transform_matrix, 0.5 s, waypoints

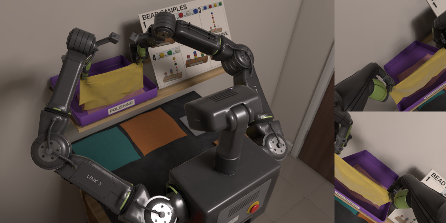R 520 -16 495, 6 5 -100, 99 8 6, 0, tips 14 55 118, 20 60 126, 3 61 124, -12 55 121, -27 57 109. L 524 187 513, 7 -4 -100, -99 7 -7, 0, tips 11 -44 120, 22 -47 125, 5 -59 123, -13 -47 121, -27 -49 109. Base. Camera -353 470 1119, 62 -44 -65, -57 -82 2
right matrix: -0.083 0.995 0.059 0.520 0.995 0.080 0.052 -0.016 0.047 0.063 -0.997 0.495; gripper: 0.000; thumb: 0.014 0.055 0.118; index: 0.020 0.060 0.126; middle: 0.003 0.061 0.124; ring: -0.012 0.055 0.121; little: -0.027 0.057 0.109
left matrix: -0.075 -0.995 0.068 0.524 -0.996 0.072 -0.045 0.187 0.039 -0.071 -0.997 0.513; gripper: 0.000; thumb: 0.011 -0.044 0.120; index: 0.022 -0.047 0.125; middle: 0.005 -0.059 0.123; ring: -0.013 -0.047 0.121; little: -0.027 -0.049 0.109
base: 0.000 0.000 0.000

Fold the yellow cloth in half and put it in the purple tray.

right matrix: -0.083 0.995 0.060 0.520 0.996 0.080 0.050 -0.016 0.045 0.063 -0.997 0.490; thumb: 0.019 0.076 0.104; index: 0.020 0.035 0.115; middle: 0.004 0.052 0.120
left matrix: -0.075 -0.995 0.069 0.524 -0.996 0.072 -0.044 0.187 0.039 -0.072 -0.997 0.508; thumb: 0.020 -0.070 0.105; index: 0.018 -0.025 0.112; middle: 0.004 -0.053 0.121
